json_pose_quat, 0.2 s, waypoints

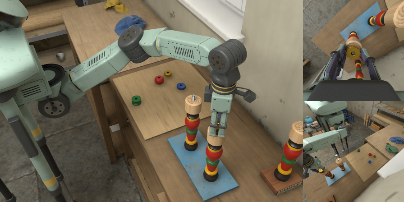R 633 -425 289, 1 0 -100, 66 75 0, 44. Base. Camera 217 -881 953, 30 67 -68, 89 -46 -6
{"arm": {"position": [0.633, -0.425, 0.289], "rotation": [0.003, 0.352, 0.936, 0.001], "gripper": 0.044}, "base": [0.000, 0.000, 0.000]}

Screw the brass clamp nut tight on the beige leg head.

{"arm": {"rotation": [0.003, 0.338, 0.941, 0.000], "gripper": 0.022}}
